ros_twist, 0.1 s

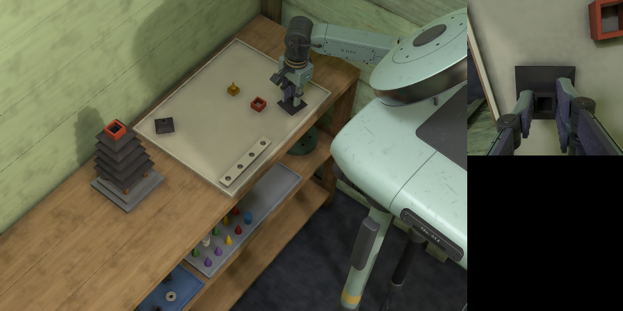R 601 -196 795, 0 0 -100, 100 -8 0, 21. Base. Camera -179 793 2247, 42 -41 -81, -70 -71 -1

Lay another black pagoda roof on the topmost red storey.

twist: {linear: {x: 0.009, y: 0.011, z: 0.060}, angular: {x: 0.00, y: 0.00, z: 0.00}}
gripper: {position: 0.012}
cmd_vel: {linear: {x: 0.000, y: 0.000}, angular: {z: 0.00}}
